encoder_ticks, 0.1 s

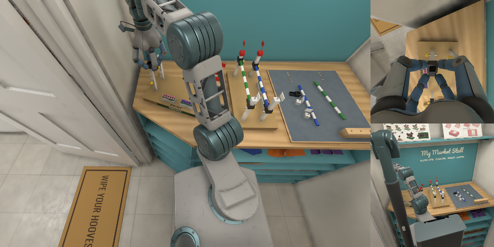R joints -18 -13 24 73 0 83 100, 584 272 195, 0 0 -100, 36 -93 0, 32, tips 0 -27 157, 28 0 157, 0 25 157, -24 0 156. Torso joints 578. Base. Camera 7 160 673, 50 -3 -87, -5 -100 0
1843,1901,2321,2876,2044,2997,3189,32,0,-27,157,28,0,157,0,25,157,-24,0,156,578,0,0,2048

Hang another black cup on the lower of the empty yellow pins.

1844,1900,2321,2884,2044,2989,3189,17,0,-23,156,23,0,155,-2,20,155,-20,0,155,578,0,0,2048
